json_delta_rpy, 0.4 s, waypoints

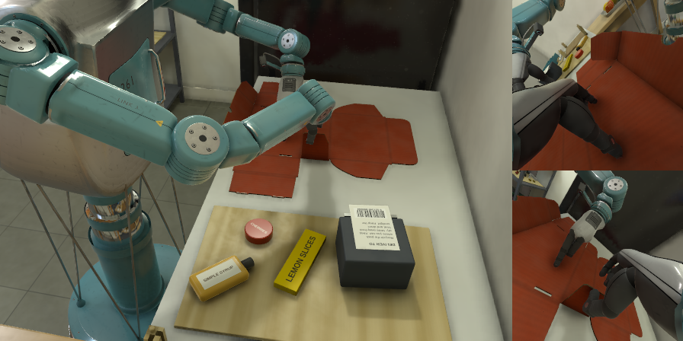R 515 142 67, 3 20 -98, 12 97 21, 19, tips 18 25 103, 16 75 107, 6 43 74. L 428 238 14, 1 -2 -100, -8 100 -2, 66, tips 15 12 123, 13 -95 126, 6 -44 70. Base. Camera 548 -770 675, -15 76 -63, 98 19 -1

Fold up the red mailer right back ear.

{"right": {"position": {"x": 4.3, "y": 45.1, "z": -36.6}, "rotation": {"roll": 2.7, "pitch": 0.0, "yaw": -3.0}, "grip": 0.26, "thumb": {"thumb_x": -2.7, "thumb_y": -4.6, "thumb_z": 2.7}, "index": {"index_x": 0.0, "index_y": 0.1, "index_z": 0.0}, "middle": {"middle_x": 0.0, "middle_y": 0.0, "middle_z": 0.1}}, "left": {"position": {"x": -1.3, "y": 1.4, "z": -12.9}, "rotation": {"roll": 0.3, "pitch": 0.6, "yaw": 0.2}, "grip": 0.31, "thumb": {"thumb_x": -0.1, "thumb_y": -27.7, "thumb_z": 3.8}, "index": {"index_x": 1.8, "index_y": 18.5, "index_z": 1.6}, "middle": {"middle_x": 0.0, "middle_y": 0.0, "middle_z": -4.5}}, "base": {"forward": 0.2, "left": 0.6, "turn_left": 0.0}}
